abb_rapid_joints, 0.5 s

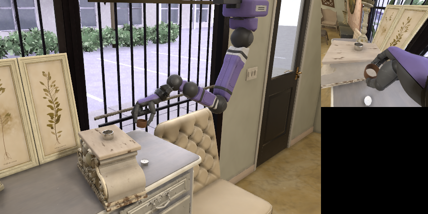R joints 0 23 104 50 -68 -3, 619 -95 232, 43 18 -88, 67 -72 18, 38, tips 15 17 122, 24 70 123, 6 70 122, -8 28 65, -17 31 56. Torso joints 538. Base. Camera 1373 820 703, -65 -68 -32, -72 69 0
MoveAbsJ [-0.1,23.5,103.5,50.1,-67.8,-2.5], vmax, fine, tool0;
g_MoveTo 38.2;
Set_thumb [14.8,16.6,122.1];
Set_index [23.5,70.2,123.1];
Set_middle [6.2,69.5,122.4];
Set_ring [-7.9,27.8,64.7];
Set_little [-17.0,30.7,56.2];
Set_torso [537.7];
Set_base [0.0,0.0,0.0];

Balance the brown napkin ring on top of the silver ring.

MoveAbsJ [2.7,45.8,72.7,38.1,-67.6,7.3], vmax, fine, tool0;
g_MoveTo 23.5;
Set_thumb [17.8,39.6,116.1];
Set_index [21.9,56.9,120.4];
Set_middle [6.1,60.2,119.5];
Set_ring [-7.9,28.8,62.7];
Set_little [-16.6,30.7,56.6];
